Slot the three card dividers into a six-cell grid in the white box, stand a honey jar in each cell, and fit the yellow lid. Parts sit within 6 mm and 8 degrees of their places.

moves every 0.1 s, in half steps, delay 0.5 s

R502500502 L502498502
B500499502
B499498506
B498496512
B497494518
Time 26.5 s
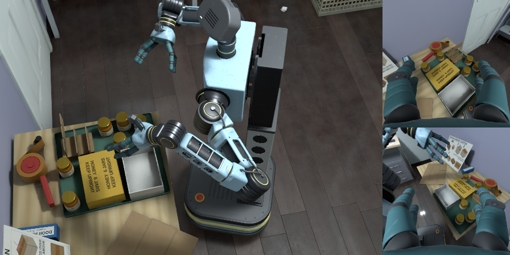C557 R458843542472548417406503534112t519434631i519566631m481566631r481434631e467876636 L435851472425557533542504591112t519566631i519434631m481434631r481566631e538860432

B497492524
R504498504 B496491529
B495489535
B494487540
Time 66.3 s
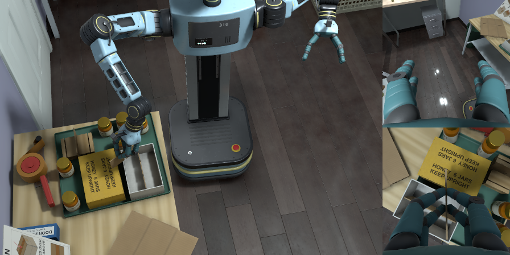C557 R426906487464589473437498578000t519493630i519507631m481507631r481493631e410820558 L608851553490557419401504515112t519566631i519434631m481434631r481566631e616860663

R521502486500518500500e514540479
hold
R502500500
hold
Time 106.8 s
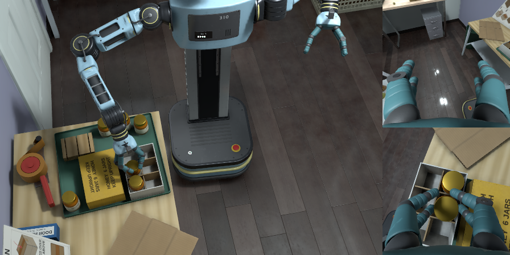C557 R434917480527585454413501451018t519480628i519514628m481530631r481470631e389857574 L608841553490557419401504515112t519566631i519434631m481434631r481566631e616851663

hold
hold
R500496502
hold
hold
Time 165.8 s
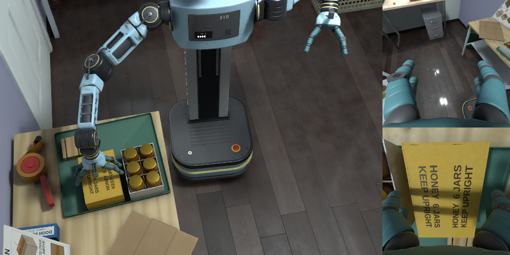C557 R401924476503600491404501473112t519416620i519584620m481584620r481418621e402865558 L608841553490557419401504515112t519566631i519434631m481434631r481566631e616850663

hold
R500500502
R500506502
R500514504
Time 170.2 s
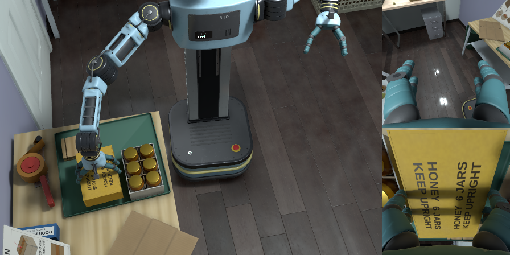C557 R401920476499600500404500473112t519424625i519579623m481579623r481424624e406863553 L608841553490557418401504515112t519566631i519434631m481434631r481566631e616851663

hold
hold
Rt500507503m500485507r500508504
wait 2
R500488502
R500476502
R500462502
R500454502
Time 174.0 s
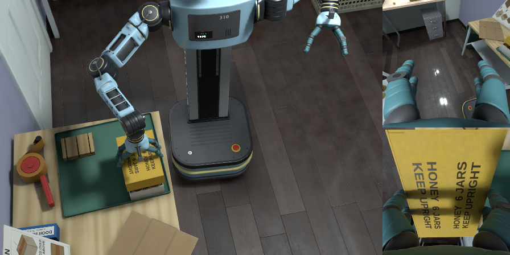C557 R441906485500600499403499474112t519424624i519578623m481578624r481423624e407864552 L608841553490557419401504515112t519566631i519434631m481434631r481566631e616851663

R496512502500500496500
R496514500
R496514500502500496500
R498514500
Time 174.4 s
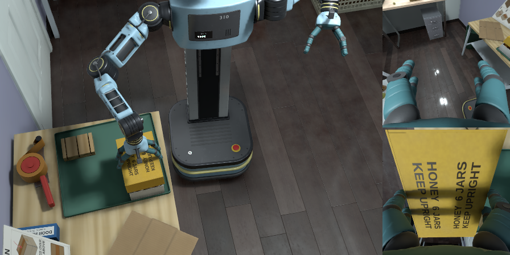C557 R440908484502600500403502474112t519424624i519578623m481578624r481423624e407864553 L608841553490557419401504515112t519566631i519434631m481434631r481566631e616851663

R500512502
R504510504
R506510504
R504510504
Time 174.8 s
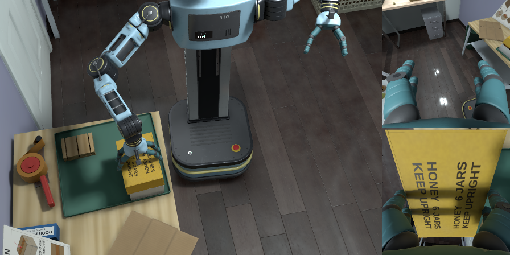C557 R440911484504600500404504474112t519424624i519578623m481578624r481423624e406865553 L608841553490557418401504515112t519566631i519434631m481434631r481566631e616851663

R502510502498500502500
R502512502498500506500
R502512504497500508500
R502512504497500510500
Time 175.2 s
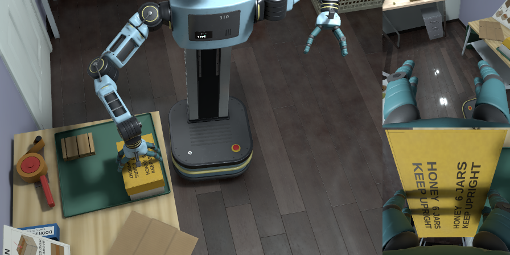C557 R440913484505600501404505474112t519424624i519578623m481578624r481423624e407866553 L608841553490557419401504515112t519566631i519434631m481434631r481566631e616851663

R502512502
R500512502
R500514502
R498514502
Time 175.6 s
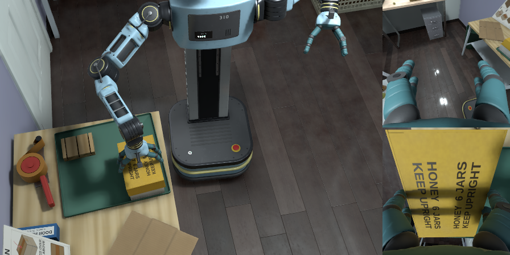C557 R440915484503600500403503474112t519424625i519578623m481578624r481423624e407866553 L608841553490557419401504515112t519566631i519434631m481434631r481566631e616851663

R498514502
R498514502
R500514502
R500514502
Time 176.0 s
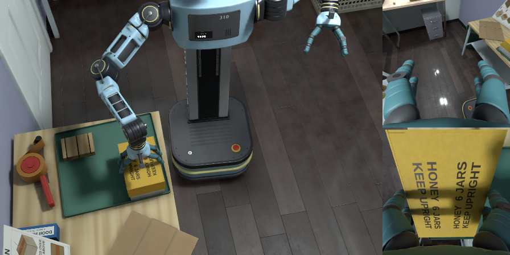C557 R441917484499600499403499474112t519424625i519578623m481578624r481423624e408867553 L608841553490557419401504515112t519566631i519434631m481434631r481566631e616851663

R500512502
R500510502
hold
R500498502
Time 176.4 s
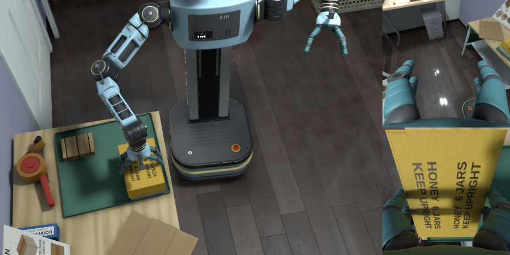C557 R440920484499600499403499474112t519424625i519578623m481578624r481423624e408868554 L608841553490557419401504515112t519566631i519434631m481434631r481566631e616851663

hold
hold
hold
hold
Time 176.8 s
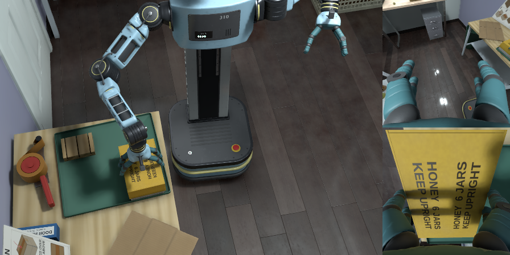C557 R441921484499600499403499474112t519424624i519578623m481578623r481423624e408868554 L608841554490557418401504515112t519566631i519434631m481434631r481566631e616850663

hold
Rt500506503i500494503m500490505r500508503
Rt500502501i500498501m500497502r500503501
Rt500499499i500501499m500501499r500499499
Rt500497498i500503498m500503498r500496498
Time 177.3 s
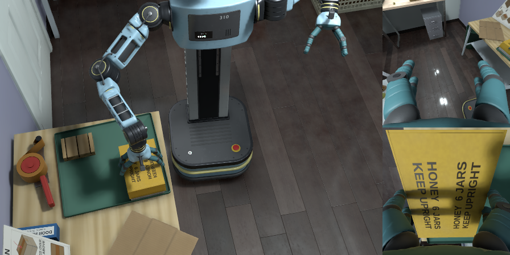C557 R441921484499600499403499474112t519424624i519578623m481578624r481423624e408868554 L608841553490557419401504515112t519566631i519434631m481434631r481566631e616851663

Rt500494497i500505497m500505497r500494497
Rt500488493i500511493m500511493r500488493
Rt500490494i500508496m500508495r500491494
Rr500494496
R498496502
R498482502
R500460502498500500500
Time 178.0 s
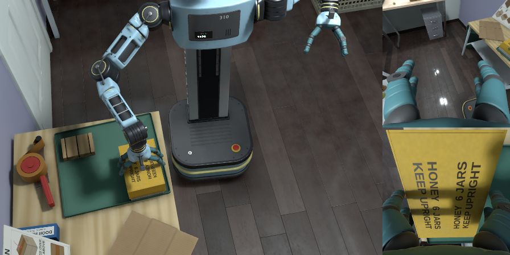C557 R441921484499600499403499474112t519419622i519582621m481582621r481419622e408868554 L608841553490557418401504515112t519566631i519434631m481434631r481566631e616851663

R502434506492500499500
R503416512482500495500
R505422520471500492500
R506436524463500489500
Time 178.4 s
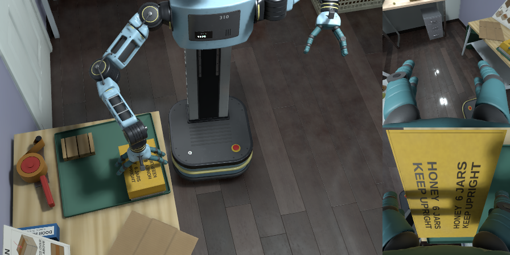C557 R441921484499600499403499474112t519411617i519589617m481588617r481411617e408868554 L608841553490557419401504515112t519566631i519434631m481434631r481566631e616851663

R506450526459500487500
R506456526459500487500
R508460525459498487500
R510462525461498487500
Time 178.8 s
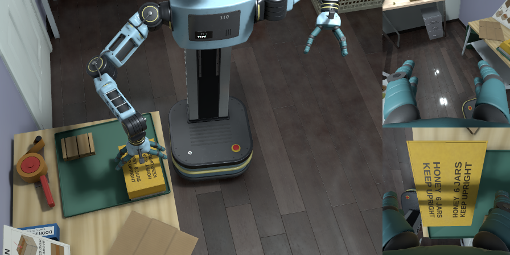C557 R441911485500600493403498474112t519410617i519589617m481588617r481411617e405866555 L608841553490557419401504515112t519566631i519434631m481434631r481566631e616851663

R508468521467498488500
R507474517475498492500
R505484510486500495500
R502494506
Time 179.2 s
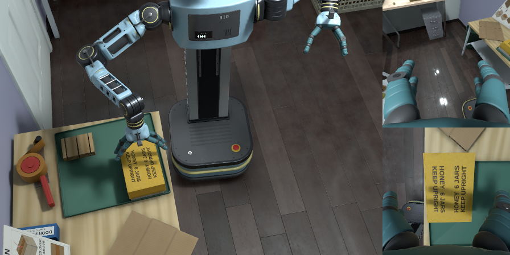C557 R442902488506595470403499475112t519410617i519589617m481588617r481411617e396862565 L608841553490557418401504515112t519566631i519434631m481434631r481566631e616851663

R500498502498500498500
hold
hold
hold
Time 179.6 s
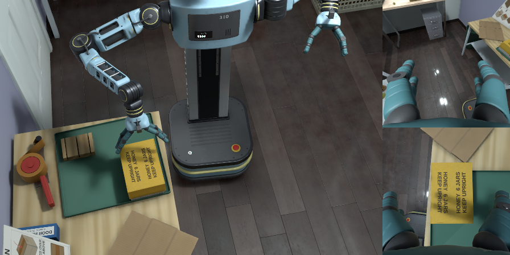C557 R444897491512588453403499474112t519410617i519589617m481588617r481411617e389857574 L608841554490557418401504515112t519566631i519434631m481434631r481566631e616850663

hold
hold
hold
hold
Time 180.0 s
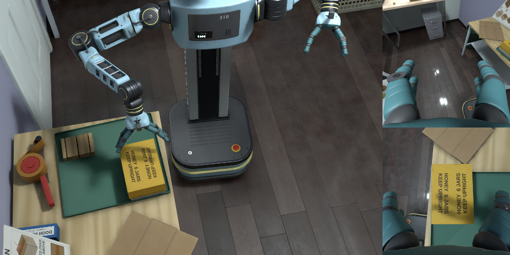C557 R444896491513587452403500474112t519410617i519589617m481588617r481411617e388856576 L608841553490557419401504515112t519566631i519434631m481434631r481566631e616850663

hold
hold
hold
hold
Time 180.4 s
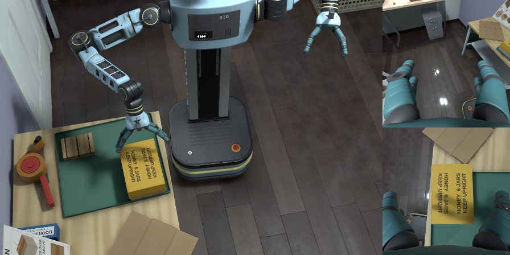C557 R444896491513587452403500474112t519410617i519589617m481588617r481411617e388856576 L608841553490557418401504515112t519566631i519434631m481434631r481566631e616850663

hold
hold
hold
hold
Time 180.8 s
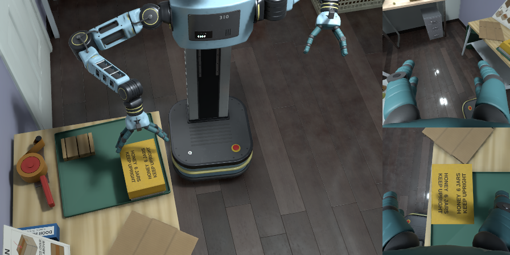C557 R444896491513587452403500474112t519410617i519589617m481588617r481411617e388856576 L608841553490557419401504515112t519566631i519434631m481434631r481566631e616850663

done
